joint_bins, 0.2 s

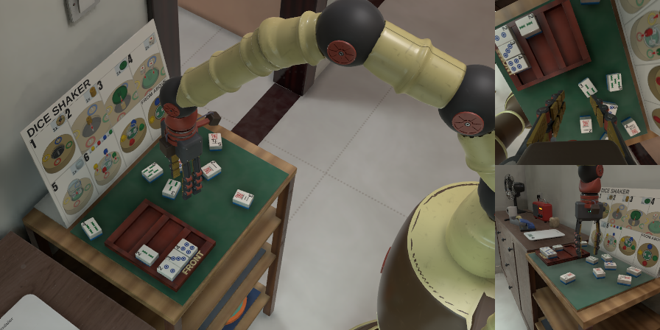R joints -4 35 27 76 1 42 -58, 688 52 75, 0 1 -100, 88 -48 0, 54. Torso joints 252. Camera 197 887 1396, 23 -56 -79, -90 -42 4

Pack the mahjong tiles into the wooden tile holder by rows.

139 138 123 116 128 135 138 105 128
